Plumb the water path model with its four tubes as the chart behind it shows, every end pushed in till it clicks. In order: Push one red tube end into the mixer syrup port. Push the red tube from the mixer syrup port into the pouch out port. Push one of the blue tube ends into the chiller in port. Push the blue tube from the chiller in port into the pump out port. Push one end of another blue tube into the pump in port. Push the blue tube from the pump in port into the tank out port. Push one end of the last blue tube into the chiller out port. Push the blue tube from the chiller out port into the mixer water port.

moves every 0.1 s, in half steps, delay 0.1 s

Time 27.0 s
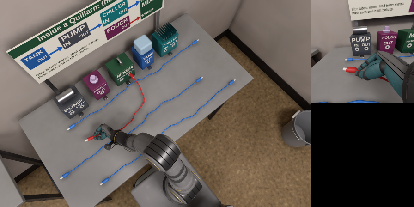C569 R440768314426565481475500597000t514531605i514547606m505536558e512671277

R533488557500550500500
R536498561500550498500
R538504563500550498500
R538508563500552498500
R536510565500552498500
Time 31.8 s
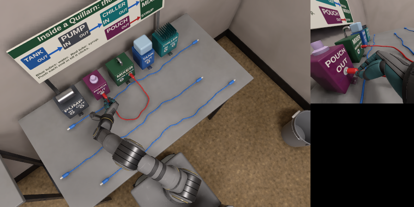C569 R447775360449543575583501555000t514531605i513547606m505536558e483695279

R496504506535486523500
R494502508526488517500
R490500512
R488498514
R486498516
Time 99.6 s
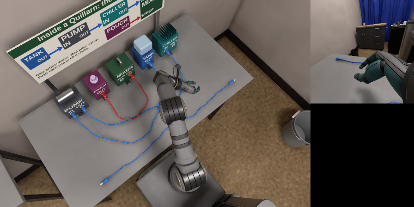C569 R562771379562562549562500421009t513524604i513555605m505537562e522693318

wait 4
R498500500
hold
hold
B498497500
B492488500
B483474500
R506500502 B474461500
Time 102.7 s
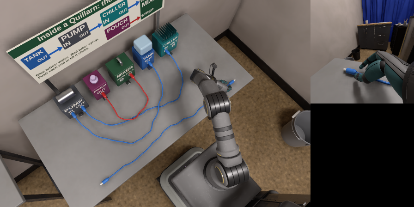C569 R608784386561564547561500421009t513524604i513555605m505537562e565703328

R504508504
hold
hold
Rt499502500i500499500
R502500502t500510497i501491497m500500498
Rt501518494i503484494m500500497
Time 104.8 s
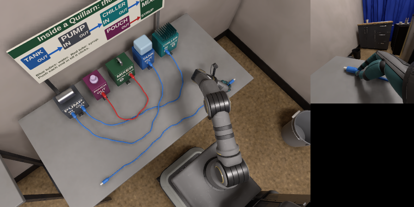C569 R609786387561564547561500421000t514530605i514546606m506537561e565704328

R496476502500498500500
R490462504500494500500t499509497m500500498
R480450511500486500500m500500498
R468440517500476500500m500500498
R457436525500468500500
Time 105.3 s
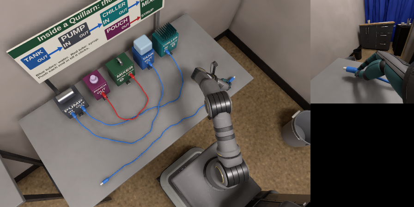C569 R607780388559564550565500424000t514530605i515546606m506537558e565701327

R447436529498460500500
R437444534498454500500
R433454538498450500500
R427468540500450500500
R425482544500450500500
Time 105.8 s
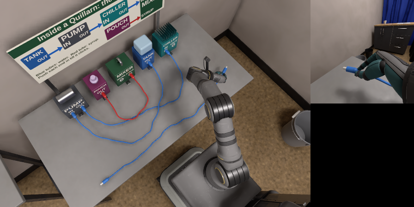C569 R594768396540565565586499448000t514530605i515546606m506537557e562690319

R419494546500450500500
R419502546500450502500
R415506546500450502500
R417508548498450502500
R417510548498450500500
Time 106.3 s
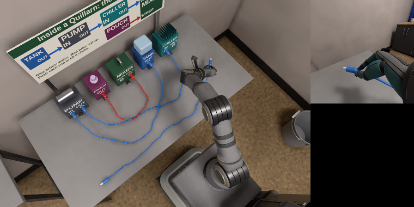C569 R579768405518565574597500477000t514530605i515546606m506537557e560689317

R417508550500450500500
R417508548500448500500
R419506550500448500500
R423508550498448500500
R429510550498450500500m500500501
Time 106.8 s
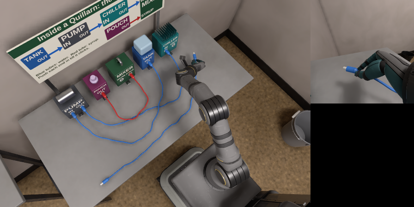C569 R561770415491566575599500512000t514530605i515546606m506537557e557691317

R437514550500450502500
R447518549500450502500
R457518547500452502500m500500501
R467520543500456500500
R475518535500464500500
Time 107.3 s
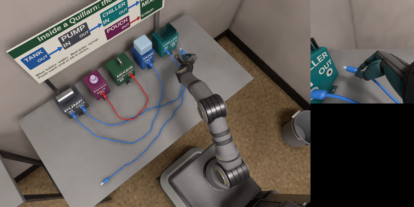C569 R549773425466566567590500545000t514530605i515546606m506537558e557695320

R483514524500474500500
R490508516500484500500
hold
Rm500500499
hold
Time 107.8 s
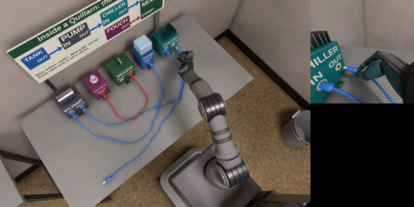C569 R546775429457566561582500557000t514530605i515546606m506537559e558698323

hold
R494498510498494500500m500500499
R488498518498488498500
R487498522
R486500518498492498500
R488498514
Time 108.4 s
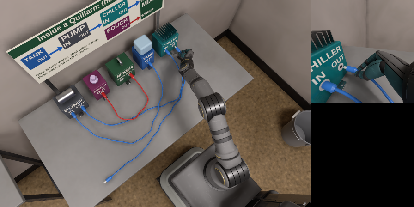C569 R544775431455567559579500561000t514530605i515546606m506537557e559700324

R490498512e488514502
R492500510
R492500510502502502500
R496502506510502508500
R498504504522502517500
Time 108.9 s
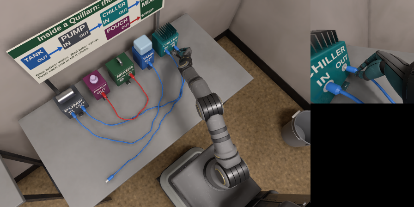C569 R542775433454567558578500562000t514530605i515546606m506537557e557702325

R496506502531500525500
R494506502537498529500
R492504502539498531500m500500501
R490502504539498533500
R490504504539498533500
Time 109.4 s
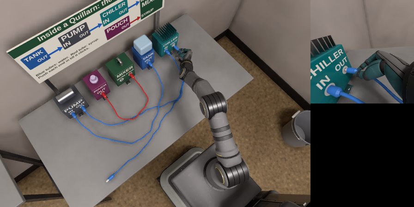C569 R542776434447549569579499561000t513530605i514546606m506537557e562704327

R488504506537498531500m500500501
R486502508529498523500
R482500510
R484498510
R482496512
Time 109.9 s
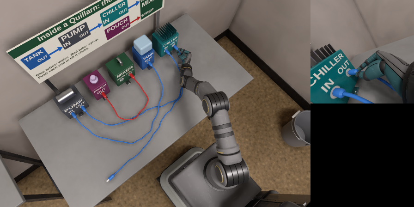C569 R541776435440523577579500561000t512530605i514546606m506537558e566711331

R478496517502498502500
R476496519
R474498519
R470496519
R470498519
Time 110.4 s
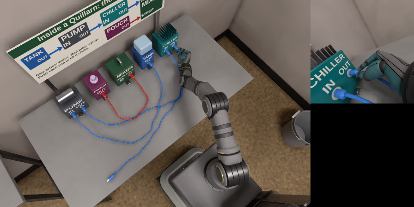C569 R541775435440521577579500561000t510530605i514546606m506537558e565713331

hold
hold
hold
R490498504500498500500
R502498498
R504498496
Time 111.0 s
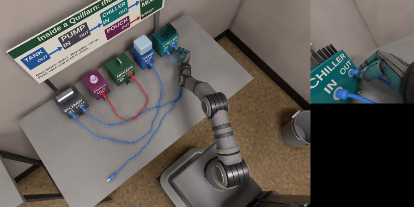C569 R540775436440521577579500561000t510530604i514546606m506537558e565713331

hold
hold
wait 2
Rt503508498i501491497
Rt503503499i500498499m500500502
Rt503497499i499506499m500500503
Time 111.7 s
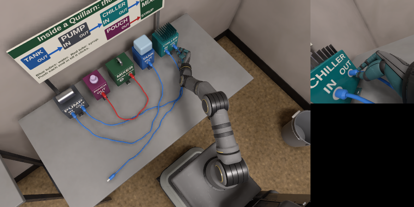C569 R540775436439521577579500562000t510530605i515546606m506537559e566712331

Rt502495500i498508499m500500503
R500500500t502494500i498508499m500500503
Rt501496500
Rt500498500i500502500
Rm499500501
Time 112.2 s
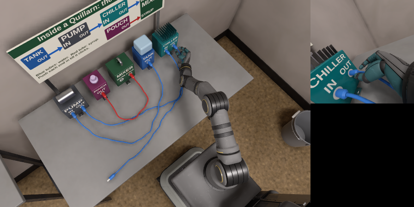C569 R540775436439521577578500562009t513524604i513555605m506537563e566712331

R502496498
R502488496
R502476488t500501500
R497466474498496500500m500500499
R489460452498490498500
R478458431496482496500
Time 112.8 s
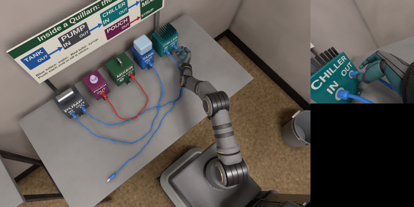C569 R541773434439521576578500562009t513524604i513555605m505537563e566709330

R468462407496474494500
R455468389494468492500
R449474377494464492500
R443478371494462492500
R441482369494462492500
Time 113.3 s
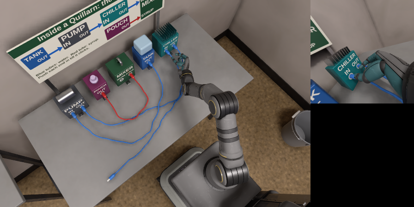C569 R533766416428526565567500574008t513524604i513554605m505537563e568693323

R441486369494462492500
R441490369494460490500
R441494369496460490500
R441498369498460490500
R441502369498462490500
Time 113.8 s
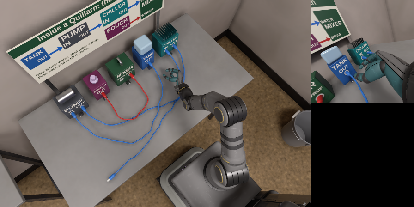C569 R521763389416533543546500589008t513524604i513554605m505537563e569682313

R439502370498462490500
R439504370498462488500
R439504372498460490500
R441504371498460490500
R441502371498462490500
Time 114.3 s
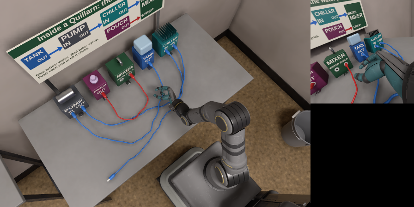C569 R507764360410541517518498598008t513524604i513554605m505537563e567675304

R441502371498462490500
R437504374500462488500
R431504378500462490500
R429506382500462490500
R431508384500462490500
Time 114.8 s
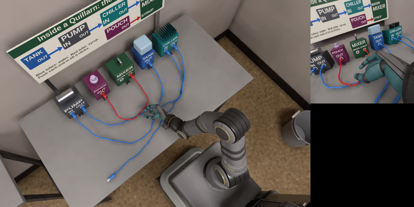C569 R495765336412547496495499600008t513524604i513554605m505537563e564673298

R439512386500462490500
R447516387502462490500
R455520387504462490500
R459522391504462490500
R461524393504462490500
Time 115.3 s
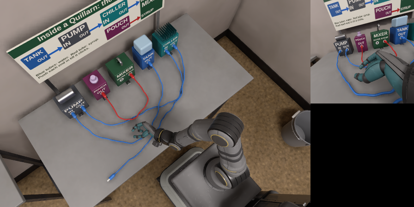C569 R482768310420554472467499594008t513524604i513554605m505537563e558673295

R457524395504462490500
R453524397506462492500
R451524399506462492500
R454522405504464492500
R458522413504466492500
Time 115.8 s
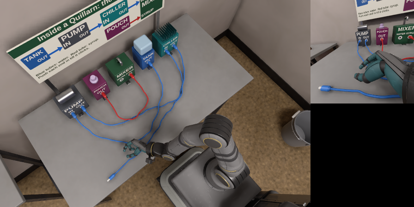C569 R474773290432559457446499584008t513524604i513554605m505537563e552676295

R466518429504472492500
R475512447502480494500
R485508466502488496500
R492502484
hold
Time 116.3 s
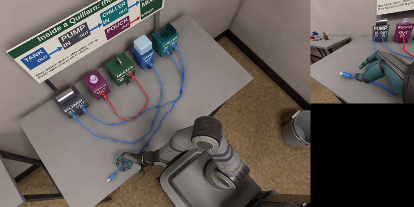C569 R467776276444563447431500573008t513524604i513554605m505537563e547679294

hold
hold
R498506498
R492512494
R486524488500500502500
R480532485
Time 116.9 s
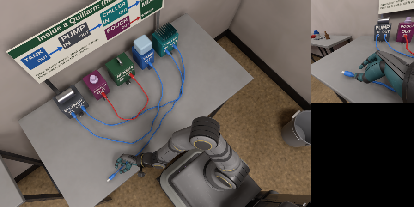C569 R466778275445564447431500572008t513524604i513554605m505537563e545680294

R480538483
R480538485
R486532488
R490522492
hold
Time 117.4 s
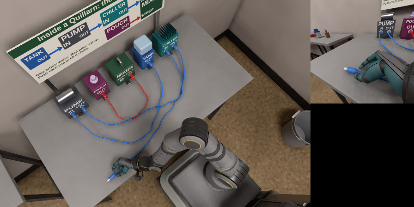C569 R462785271444563447431500572008t513524604i513554605m505537563e537687296

R498504498
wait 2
Rt499502500i500498500
Rt499504500i500496500
Ri500496500
Rt499505500i500495500
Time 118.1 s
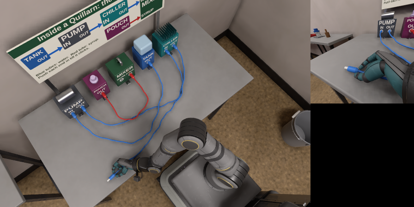C569 R462786271444563447431500572005t514527605i513552605m505537563e537688296

Rt498505500i500495500
Ri500495500
Rt499501500i500497500
Rt500510496i502490496m500500499
Rt501518492i503482492m500500497
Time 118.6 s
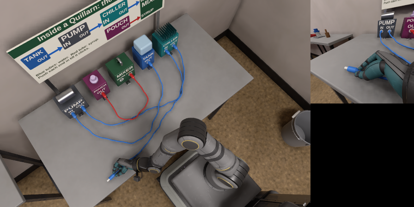C569 R462786271444563447431499572000t514530605i513548606m505537562e537688296

Rt502526488i505475487
R502498502t501522491i502479490m500500497
R502492502t499514495i498486494m501500497
R502484504t501512496i501487495
R504472510500504500500t501507498i501492497m500500497
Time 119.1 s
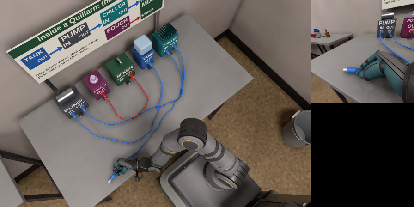C569 R462785271444563447431500572000t512532604i513547605m506537558e537687296

R505456520500510500500
R509446538500520500500t501507498
R513440556500528500500
R518440574500538500500
R522442585500544500500
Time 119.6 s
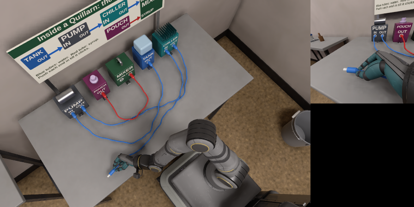C569 R463775279438564455441500581000t512532604i513548606m505537556e545679292

R522448593500548500500
R522456595500550498500m500500501
R523468599500550498500
R523480601500550498500
R525492605500550498500m500500501
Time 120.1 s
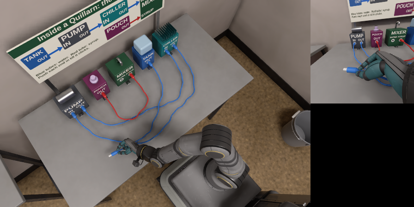C569 R467767296427564475468500595000t512532604i513548606m505537557e552673287

R523500607500550498500
R523504607500552498500
R523506607500552500500
R523508607500552500500m500500499
R523508607500550498500
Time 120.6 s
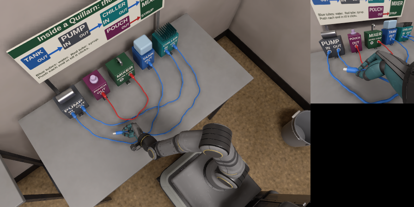C569 R472768320424564504506501600000t512532604i513548606m505537557e551674288

R521508607500550498500
R523506607500550498500
R521506609500552498500
R521504609500552498500
R521504607500550498500
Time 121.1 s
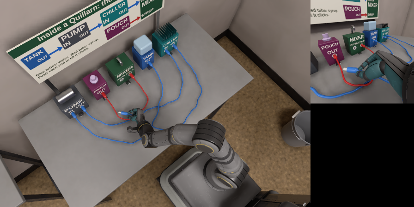C569 R477769341429565527537501593000t512532604i513548606m505537556e548677292

R519504608500550500500
R513506602500550500500
R505510598500550500500
R492514586500550498500
R482518574498550498500
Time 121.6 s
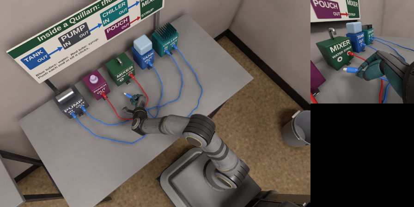C569 R480771362443566549566501575000t512532604i513548606m505537556e542684298

R474520559498546498500
R471520545498540500500
R475516531500530500500
R481512523500520500500
hold
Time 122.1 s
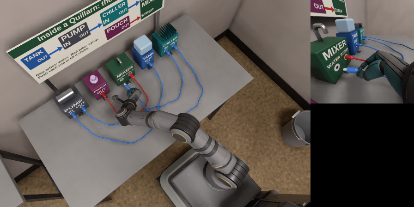C569 R476774373460567563585501553000t512532604i513548606m505537556e533699304

hold
hold
hold
R496500508506504506500
R490500514510506508500
R486502518510506508500
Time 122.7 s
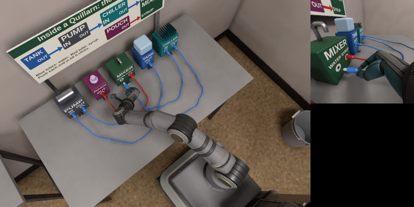C569 R475775374462567564587501550000t512532604i513548606m505537556e531703304

R488500518
R490500514
R492498512
R492498510
R494498510502500502500
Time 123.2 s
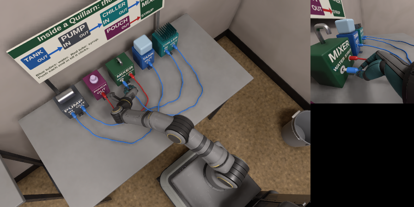C569 R472775378462562568588501548000t512532604i513548606m505537556e529708304

R496500508510496508500
R498502506522492513500
R498504506531488519500
R498506506535486523500m500500501
R498506506535484523500
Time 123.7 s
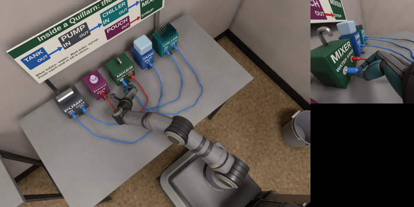C569 R471775379457554572586501551000t512532604i513548606m505537556e529708304

R498506506537484523500t502508498i502490497
R498506508537484523500t502509497i502489496
R498506508535486523500t502507498i502491497
R496502510524490517500m500500501
R490500512
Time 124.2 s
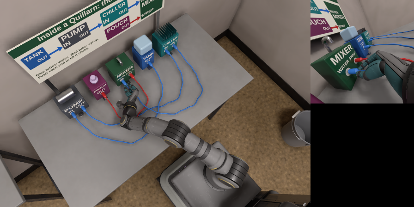C569 R471776379443528577581500559000t512532604i513548606m505537557e526711301

R488496514
R486496516504498502500
R485496520
R483496522
R481496525
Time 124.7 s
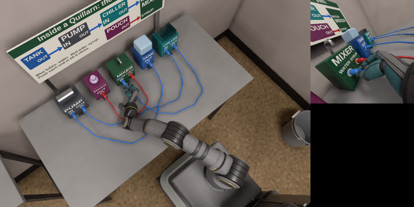C569 R470776380440521577579500561000t511532604i514548606m505537558e525713301

R481498523
R482496518
hold
R484496518
hold
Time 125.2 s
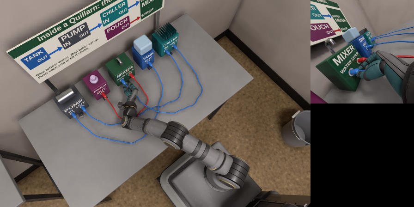C569 R469776381440521578579500561000t510532604i514549606m505537558e525715301

hold
R494498508
R504498498502500502500
R506498496
hold
R502498498500500500500
hold
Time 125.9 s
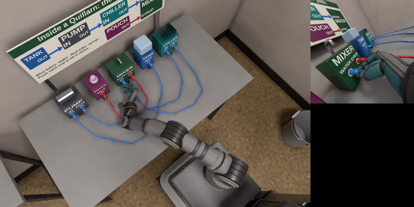C569 R470776381440520578579499561000t511532604i514548606m505537558e525713301

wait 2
Rt502504499i500493498m500500501
R502498500t502494500i499504500m500500502
Rt502483501i499515500
Rt502480500i500518499m500500502
Ri500515500m500500502
R502500502m500500503
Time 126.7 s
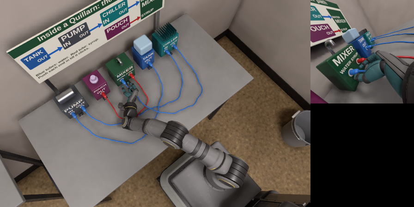C569 R470775380440520578579500561017t512519605i513560606m505536560e525713301

hold
Rm500501503
hold
hold
R502496500
R504490500
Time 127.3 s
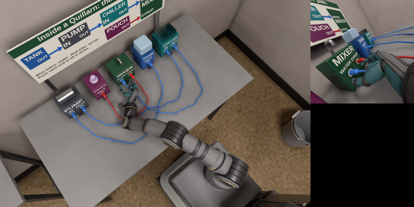C569 R470775380440520578579499561028t513511604i513568606m505537563e525713301

R508478496498500500500
R516464490496500496500m499500500
R528450481490500492500
R541438473486500488500m500500499
R555430467478500483500
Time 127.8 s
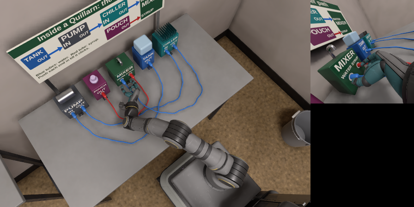C569 R473770378441524577579500561028t513511604i513568606m505537564e527707300

R569428462471500479500
R577430458467500475500
R581434456465500473500
R575442460465500473500
R563450466469500475500
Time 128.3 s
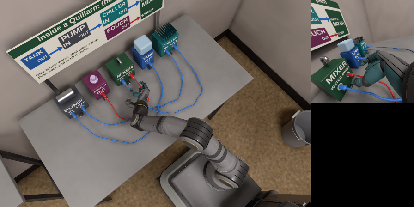C569 R486757370446547570579500561029t513511604i513568606m505537563e540685295

R549460473473500479500
R536470481482500484500
R522482489488500490500
R512490496
hold
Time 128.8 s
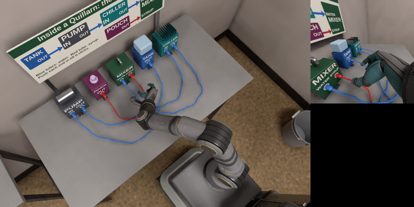C569 R495751364453563561579500562029t513511604i513568606m505537563e552674290

R502498502498500500500
hold
R500500502
hold
hold
